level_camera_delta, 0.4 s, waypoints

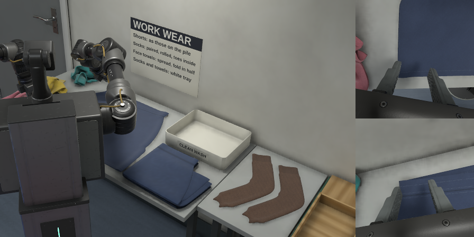R -295 1009 1915, 37 78 50, 81 0 -59, 48. L -621 1013 1674, 9 99 9, 65 1 -76, 48. Base. Camera 1847, 3 54 84, 100 -5 0

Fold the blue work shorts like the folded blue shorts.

R492528522502500499496 L488526506500473498496 B500500501
